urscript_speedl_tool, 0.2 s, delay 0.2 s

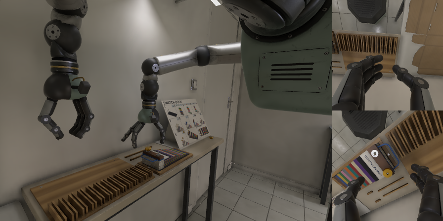R -66 237 688, 1 100 0, -93 1 -37, 106, tips 0 -63 145, 23 61 147, 0 61 147, -23 102 129. L -248 126 415, 1 100 0, -63 0 -78, 21, tips 0 20 144, 23 -19 147, 0 -19 147, -23 -18 146. Base. Camera 1166, 1 14 99, 100 -5 0

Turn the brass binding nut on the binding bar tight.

speedl(in_tool([-0.006, 0.009, 0.001, 0.02, 0.00, -1.63]), a=5) # right
rq_move(91) # right
set_thumb([0.000, 0.020, 0.001]) # right
set_index([0.000, -0.031, 0.000]) # right
set_middle([0.000, -0.031, 0.000]) # right
set_ring([0.000, 0.000, 0.000]) # right
speedl(in_tool([0.000, 0.000, 0.000, 0.00, 0.00, 0.00]), a=5) # left
rq_move(211) # left
set_thumb([0.000, 0.000, 0.000]) # left
set_index([0.000, 0.000, 0.000]) # left
set_middle([0.000, 0.000, 0.000]) # left
set_ring([0.000, 0.000, 0.000]) # left
set_base([0.000, 0.000, 0.00])
